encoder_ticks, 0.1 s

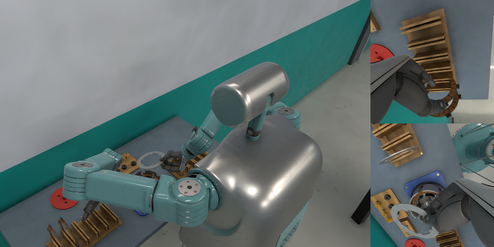R joints 79 25 -106 129 33 -77 -89, 393 -24 199, 85 39 -36, -35 -9 -93, 0, tips 15 40 123, 20 51 125, 4 52 124. L joints 88 32 -120 90 67 -89 10, 416 335 139, -34 87 -36, -46 18 87, 20, tips 15 -23 124, 15 -72 125, 6 -44 74. Torso joints 418. Base. Camera -261 653 1142, 50 -61 -62, -72 -69 9
2945,2335,840,3513,2426,1174,1037,0,15,40,123,20,51,125,4,52,124,3044,2413,686,3067,2815,1032,2163,20,15,-23,124,15,-72,125,6,-44,74,418,0,0,2048

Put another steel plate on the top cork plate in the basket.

2914,2277,782,3468,2333,1173,1013,0,17,69,108,19,29,112,5,42,119,3029,2396,663,3042,2788,1010,2188,20,16,-23,124,15,-72,125,6,-44,74,418,0,0,2048
